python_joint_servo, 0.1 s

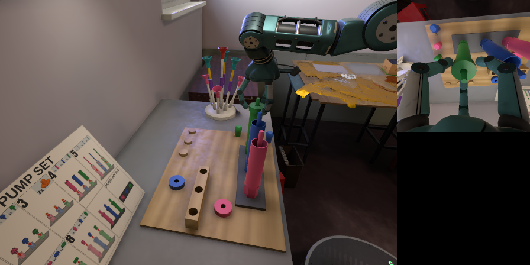R joints -13 49 44 -37 -110 -71, 591 58 224, 0 0 -100, 23 97 0, 52, tips 0 -33 153, 31 18 152, -30 17 152. Torso joints 840. Base. Camera 421 686 549, 44 -70 -56, -85 -52 -2
arm.servo_j([-0.234, 0.850, 0.777, -0.651, -1.914, -1.236])
arm.gripper.move(0.052)
arm.move_thumb(0.000, -0.033, 0.153)
arm.move_index(0.031, 0.018, 0.152)
arm.move_middle(-0.030, 0.017, 0.152)
torso.move(0.840)
base.move(0.000, 0.000, 0.000)

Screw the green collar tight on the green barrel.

arm.servo_j([-0.247, 0.702, 1.070, -0.708, -1.737, -1.695])
arm.gripper.move(0.056)
arm.move_thumb(0.000, -0.035, 0.153)
arm.move_index(0.032, 0.018, 0.152)
arm.move_middle(-0.032, 0.019, 0.152)
